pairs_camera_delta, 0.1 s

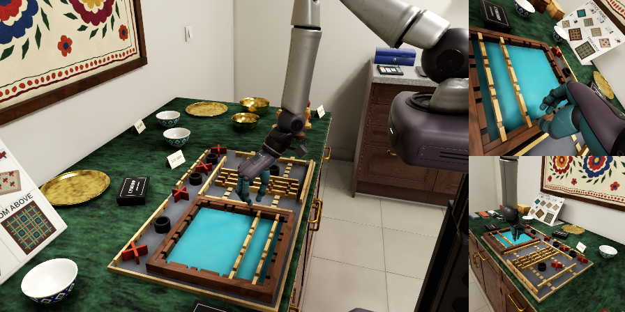R 54 119 989, 0 89 45, -92 18 -35, 13, tips 16 33 124, 24 62 126, 6 61 126, -10 41 66, -21 39 59. Base. Camera 643, -1 -89 -46

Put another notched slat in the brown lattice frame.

position x=+2 y=-14 z=+26 rotation rx=-0.1 ry=-10.0 rz=-5.2 grip=+1 thumb thumb_x=+0 thumb_y=+1 thumb_z=+0 index index_x=+0 index_y=+0 index_z=+0 middle middle_x=+0 middle_y=+0 middle_z=+0 ring ring_x=+0 ring_y=+0 ring_z=-1 little little_x=+0 little_y=+0 little_z=+0 | base forward=+0 left=+0 turn_left=+0.0
